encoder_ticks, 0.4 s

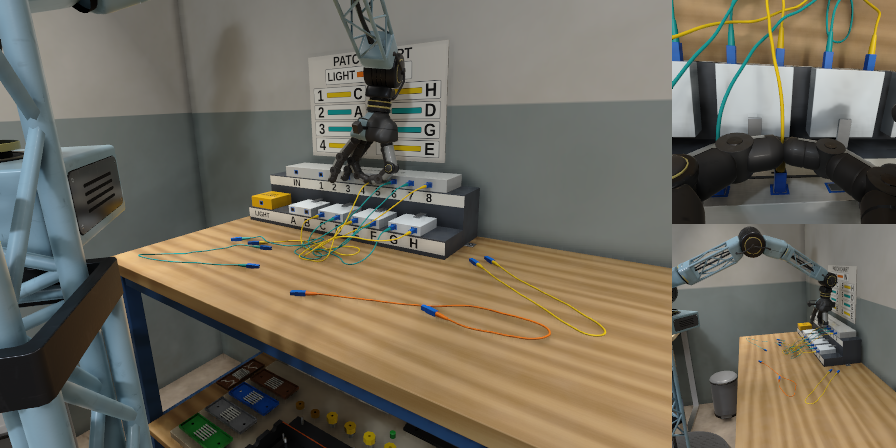R joints 58 61 24 64 -16 64 -76, 665 -570 147, 1 15 -99, 77 63 11, 0, tips 0 -12 158, 30 95 176, 0 7 161, -30 99 175. Torso joints 596. Base. Camera -366 -271 347, 94 -19 -28, -21 -98 -4
2704,2745,2323,2779,1867,2772,1179,0,0,-12,158,30,95,176,0,7,161,-30,99,175,596,0,0,2048

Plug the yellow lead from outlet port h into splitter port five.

2706,2740,2323,2786,1867,2766,1180,0,0,-9,156,30,115,165,0,4,157,-30,117,163,596,0,0,2048
